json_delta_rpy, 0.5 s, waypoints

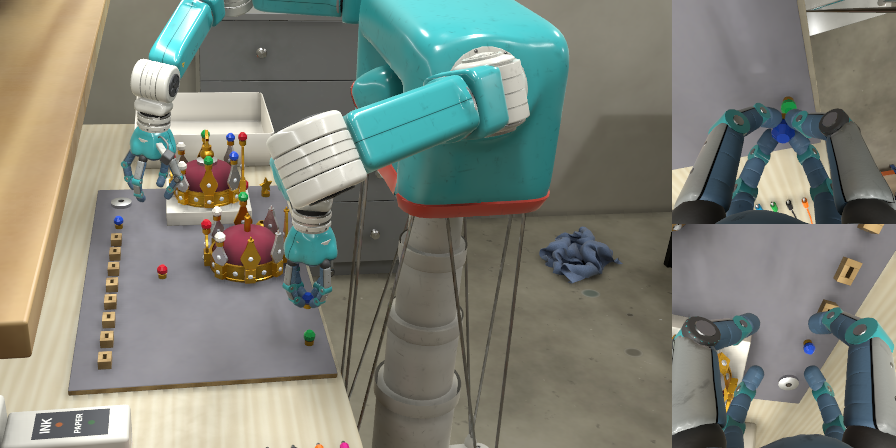R 507 -173 121, 8 -5 -100, 87 -48 10, 56, tips 0 -34 123, 35 0 123, 0 35 124, -35 0 124. L 266 189 89, 0 1 -100, -87 -50 0, 12, tips 0 11 123, 12 0 122, 0 -14 123, -14 0 123. Base. Camera 485 1356 819, -19 -87 -45, -98 19 5

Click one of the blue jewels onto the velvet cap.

{"right": {"position": {"x": 55.9, "y": -127.8, "z": -40.0}, "rotation": {"roll": 3.6, "pitch": 5.2, "yaw": -20.0}, "thumb": {"thumb_x": 0.0, "thumb_y": -0.1, "thumb_z": 0.0}, "index": {"index_x": 0.8, "index_y": 0.0, "index_z": -0.1}, "middle": {"middle_x": 0.0, "middle_y": 0.1, "middle_z": -0.1}, "ring": {"ring_x": -0.1, "ring_y": 0.0, "ring_z": -0.3}}, "left": {"position": {"x": 14.9, "y": -142.5, "z": 47.2}, "rotation": {"roll": 0.0, "pitch": 0.0, "yaw": 0.1}, "grip": 0.00, "thumb": {"thumb_x": 0.0, "thumb_y": -24.7, "thumb_z": -18.1}, "index": {"index_x": -33.0, "index_y": 0.0, "index_z": -27.7}, "middle": {"middle_x": 0.0, "middle_y": 36.6, "middle_z": -29.7}, "ring": {"ring_x": 33.6, "ring_y": 0.0, "ring_z": -27.5}}, "base": {"forward": -0.2, "left": 0.0, "turn_left": 0.0}}
